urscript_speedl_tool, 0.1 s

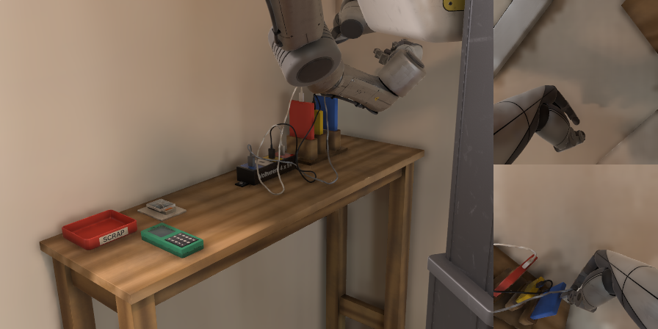R 193 263 1453, 12 97 21, -69 -7 72, 0, tips 17 42 134, 18 58 135, 7 48 67, -11 46 60. L 333 197 1437, -41 -17 90, -90 -7 -43, 5, tips 16 -36 134, 17 -66 135, 7 -47 80, -11 -43 71. Base. Camera 449, -1 31 95, 100 4 0

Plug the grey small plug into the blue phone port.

speedl(in_tool([0.003, -0.002, 0.011, 0.00, 0.00, 0.00]), a=5) # right
rq_move(254) # right
set_thumb([0.000, 0.000, 0.000]) # right
set_index([0.000, 0.000, 0.000]) # right
set_middle([0.000, 0.000, 0.000]) # right
set_ring([0.000, 0.000, 0.000]) # right
speedl(in_tool([0.000, 0.000, 0.000, 0.00, 0.00, 0.00]), a=5) # left
rq_move(243) # left
set_thumb([0.000, 0.000, 0.000]) # left
set_index([0.000, 0.000, 0.000]) # left
set_middle([0.000, 0.000, 0.000]) # left
set_ring([0.000, 0.000, 0.000]) # left
set_base([0.000, 0.000, 0.00])
